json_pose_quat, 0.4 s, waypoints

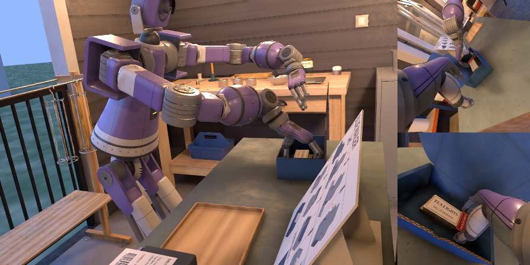R 584 -44 34, 0 -1 -100, 100 7 0, 64, tips 14 5 124, 21 85 126, 4 84 125, -12 85 122. L 554 209 151, 38 -13 -92, -4 99 -15, 37, tips 15 -11 124, 15 -83 126, 7 -43 74, -10 -41 66. Base. Camera 763 -1093 468, -43 86 -28, 90 41 -11
{"right": {"position": [0.584, -0.044, 0.034], "rotation": [0.004, 0.680, 0.733, -0.001], "gripper": 0.064, "thumb": [0.014, 0.005, 0.124], "index": [0.021, 0.085, 0.126], "middle": [0.004, 0.084, 0.125], "ring": [-0.012, 0.085, 0.122]}, "left": {"position": [0.554, 0.209, 0.151], "rotation": [0.190, -0.033, 0.979, -0.072], "gripper": 0.037, "thumb": [0.015, -0.011, 0.124], "index": [0.015, -0.083, 0.126], "middle": [0.007, -0.043, 0.074], "ring": [-0.010, -0.041, 0.066]}, "base": [0.000, 0.000, 0.000]}

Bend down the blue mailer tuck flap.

{"right": {"position": [0.583, -0.044, 0.045], "gripper": 0.063, "thumb": [0.014, 0.008, 0.124], "index": [0.021, 0.086, 0.126], "middle": [0.004, 0.085, 0.125], "ring": [-0.012, 0.087, 0.122]}, "left": {"position": [0.553, 0.209, 0.151], "index": [0.015, -0.083, 0.125]}}
